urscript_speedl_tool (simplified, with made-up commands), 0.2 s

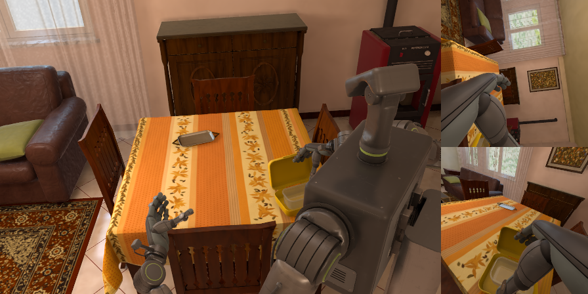R 305 980 1295, -38 93 -4, -34 -10 94, 113, tips 18 -10 148, 25 121 149, 4 121 149, -15 121 145, -33 121 123. L -183 785 894, 63 -39 67, 62 -27 -74, 114, tips 16 32 135, 25 -144 135, 5 -144 136, -15 -145 132, -33 -139 110. Camera 1214, -3 55 84, 100 5 0

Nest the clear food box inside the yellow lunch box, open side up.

right: speedl(in_tool([-0.001, 0.001, -0.003, 0.00, 0.00, 0.00]), a=5)
right: rq_move(2)
right: set_thumb([0.000, 0.000, 0.000])
right: set_index([0.000, 0.000, 0.000])
right: set_middle([0.000, 0.000, 0.000])
right: set_ring([0.000, 0.000, 0.000])
right: set_little([0.000, 0.000, 0.000])
left: speedl(in_tool([0.000, 0.000, 0.000, 0.00, 0.00, 0.00]), a=5)
left: rq_move(0)
left: set_thumb([0.000, 0.000, 0.000])
left: set_index([0.000, 0.000, 0.000])
left: set_middle([0.000, 0.000, 0.000])
left: set_ring([0.000, 0.000, 0.000])
left: set_little([0.000, 0.000, 0.000])
